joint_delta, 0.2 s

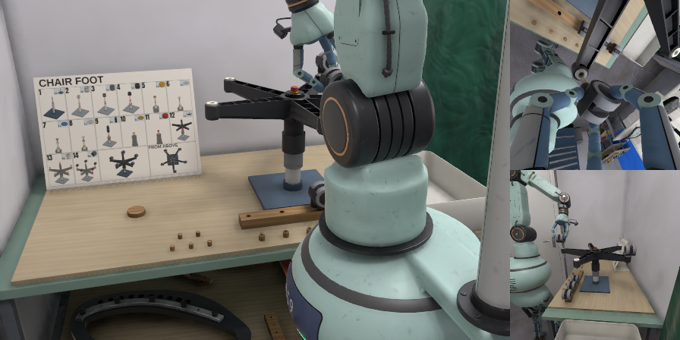R joints 88 -5 128 -19 62 104, -73 -301 360, -37 6 -93, -93 2 38, 44, tips 0 -27 146, 27 16 146, -28 15 145. Torso joints 310. Base. Camera 294 576 581, -21 -89 -40, -97 24 -2

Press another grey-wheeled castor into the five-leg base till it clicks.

R503500501505497494485t500519492i473487487m526488488
